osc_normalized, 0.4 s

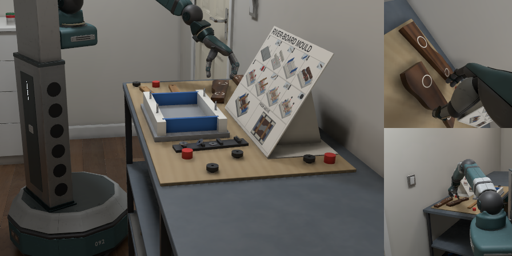R 252 -761 941, -30 -28 -91, 69 -73 0, 66, tips 15 6 125, 21 87 125, 4 88 125. Base. Camera -1005 -2162 1405, 59 73 -34, 78 -62 2

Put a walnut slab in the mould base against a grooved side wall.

[-0.032, -0.029, -0.198, 0.001, -0.012, -0.023, -0.39, 0.000, 0.000, 0.000, 0.000, 0.000, 0.000, 0.000, 0.000, 0.000, 0.000, 0.000, 0.000]
